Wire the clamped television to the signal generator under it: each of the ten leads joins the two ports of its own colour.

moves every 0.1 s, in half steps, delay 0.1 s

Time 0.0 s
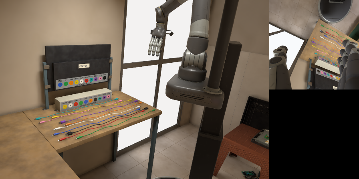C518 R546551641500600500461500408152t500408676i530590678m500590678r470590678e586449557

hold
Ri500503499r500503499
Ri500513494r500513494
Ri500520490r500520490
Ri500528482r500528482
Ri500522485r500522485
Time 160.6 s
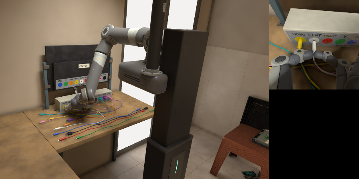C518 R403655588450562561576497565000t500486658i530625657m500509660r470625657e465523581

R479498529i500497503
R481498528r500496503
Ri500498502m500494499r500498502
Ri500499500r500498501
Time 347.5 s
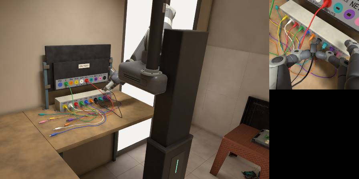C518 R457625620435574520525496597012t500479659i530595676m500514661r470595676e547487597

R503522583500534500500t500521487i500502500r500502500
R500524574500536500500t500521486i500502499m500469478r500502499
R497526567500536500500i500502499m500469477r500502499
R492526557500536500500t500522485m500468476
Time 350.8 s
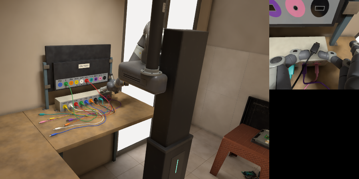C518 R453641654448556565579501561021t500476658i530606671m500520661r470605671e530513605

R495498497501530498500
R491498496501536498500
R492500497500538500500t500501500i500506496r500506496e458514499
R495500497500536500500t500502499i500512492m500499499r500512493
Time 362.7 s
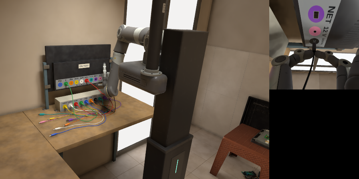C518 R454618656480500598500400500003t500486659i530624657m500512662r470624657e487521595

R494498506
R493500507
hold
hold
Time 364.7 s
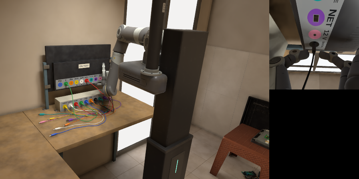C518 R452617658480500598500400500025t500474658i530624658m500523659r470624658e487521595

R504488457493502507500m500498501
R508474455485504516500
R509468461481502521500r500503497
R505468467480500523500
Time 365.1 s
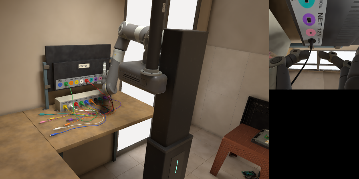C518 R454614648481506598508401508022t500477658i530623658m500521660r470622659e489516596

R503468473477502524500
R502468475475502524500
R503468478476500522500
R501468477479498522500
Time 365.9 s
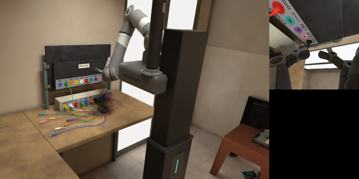C518 R453602635475528593534413535021t500477658i530623658m500521660r470622659e498492595

R480518439487472508500
R478526431487470508500
R475532424486470507500
R474538419484470506500
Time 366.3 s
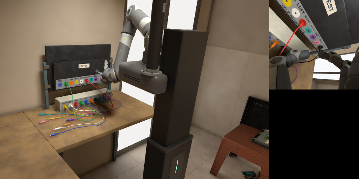C518 R447608618452535580529420552021t500477658i530623658m500521660r470622659e499492596

R476540415485470505500
R478538414485472505500
R478538414483474503500
R477536411484474502500
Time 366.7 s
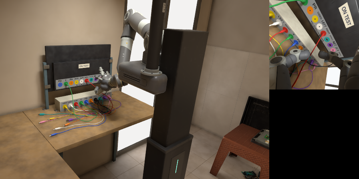C518 R442615601437541566521427565021t500477658i530623658m500521660r470622659e497497597

R479534412486474500500
R480532413486476500500
R480532410484476499500e463520488
R480530410484476499500e456516483
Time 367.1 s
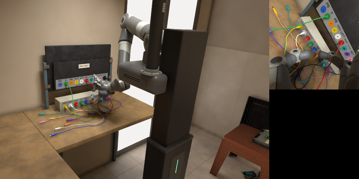C518 R437623580426547548508435575021t500477658i530623658m500521660r470622659e492504596

R480528410485476497500
R479526412483476496500
R477526411482476495500
R475526410483474494500
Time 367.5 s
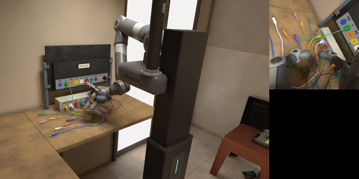C518 R432630560420553528492445583021t500477658i530623658m500521660r470622659e482508592

R473524410483474494500e446498465
R471524412483474494500e442494460
R468526417482472491500
R465526425482472488500
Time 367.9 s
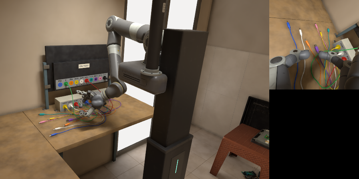C518 R426636539420559505473456586021t500477658i530623658m500521660r470622659e471509585

R463528433481472485500
R461530443481472485500
R457530455481472485500
R458530465484474485500e473488468
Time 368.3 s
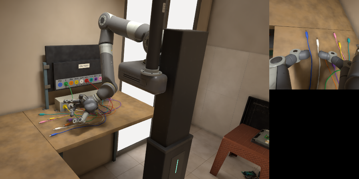C518 R417643524428566479451472583021t500477658i530623658m500521660r470622659e461506576

R461532475488480485500e478496476
R466530483490486489500e484508485
R481516492494492494500e493508493
R496504499
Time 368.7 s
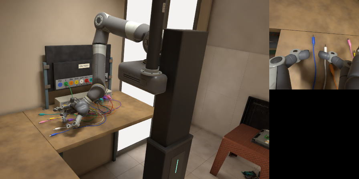C518 R409649518438570464438485577021t500477658i530623658m500521660r470622659e456506570

hold
hold
R477514487
R454528475
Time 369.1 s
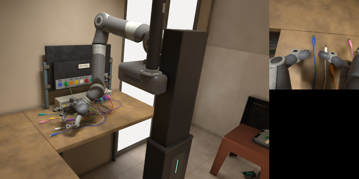C518 R409650518438570464438485577021t500477658i530623658m500521660r470622659e456506570

R454534472
R463534476500498500500
R475530484
R482522491
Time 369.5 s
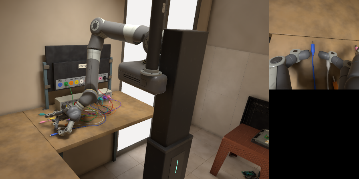C518 R399658512439570463437485576021t500477658i530623658m500521660r470622659e451514566

R492512495
hold
hold
hold
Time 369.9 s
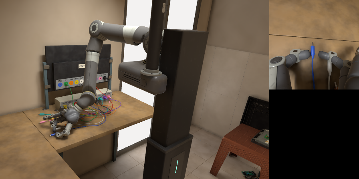C518 R398660511439570463437485576021t500477658i530623658m500521660r470622659e450517564

hold
R500506500500502500500t500505500m500495500r500502498
R502512501e494512491
R502510501m500495500e494508491
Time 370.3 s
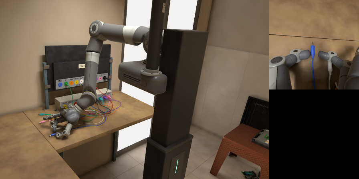C518 R398661511439570463437485577018t500479658i530623658m500519660r470622659e450518564

Rt500503500m500495500e496504495
Rm500495500
Rt500503501m500495500
Rt500503501m500495500
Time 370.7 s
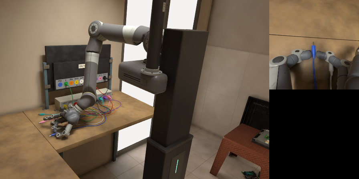C518 R398661511439570463437486577008t500482657i530623658m500513660r470621660e449518563

Rt500503501m500495500
Rt500500501m500500499
Rt500506496i500499500m500488492r500501499
Rt500514491i500496503m500476483r500498502
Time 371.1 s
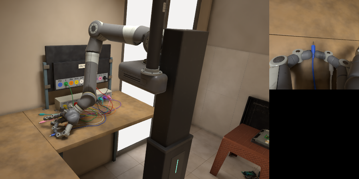C518 R398661511439570463437486577005t500483658i530623658m500511660r470621660e449518563

Rt500521486i500493506m500468475r500494505
Ri500493505r500492506
Rt500522486i500494504m500467475r500490507
Ri500508493m500467474r500506494
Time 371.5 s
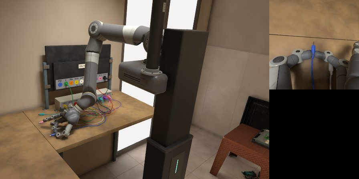C518 R398661511438570463438485577004t500483658i530613666m500510660r470618663e449518563

Ri500514488r500509492
R499508502r500507495
Rr500501500
Rr500500501
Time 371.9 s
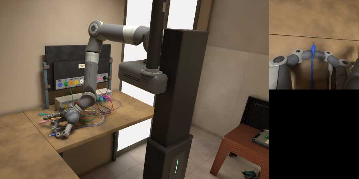C518 R398661511438570463438485577004t500483658i530625657m500511660r470625656e449518563

hold
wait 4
R498488503
R498468506501502498500
R496450509498514499500
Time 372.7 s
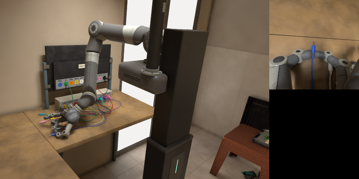C518 R398660512439570463438486577004t500483658i530626655m500510661r470624658e449516563

R496444514498526499500
R495444518498530499500
R495446526498534499500
R495446530498536499500
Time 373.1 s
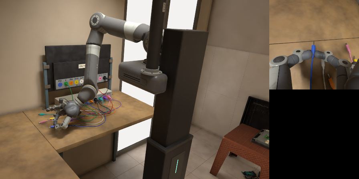C518 R397648515434570473451487586004t500483658i530626655m500510661r470624658e451506564

R495444533497536501500e508450491
R494446539497534501500e512450493
R494446542498534499500
R496446550497536501500
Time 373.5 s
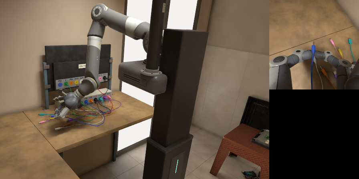C518 R395636523430570490476489597004t500483658i530626655m500510661r470624658e453494563

R497446553497536501500
R496448557497534501500
R496450562497534501500
R496454569497536501500
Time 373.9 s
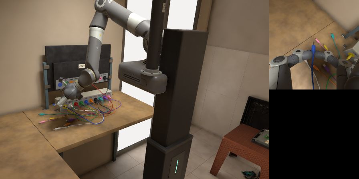C518 R395623535430571508503492600004t500483658i530626655m500510661r470624658e458483562

R497458574497536501500
R497464577497534501500
R495468580497534501500
R493474584497536501500
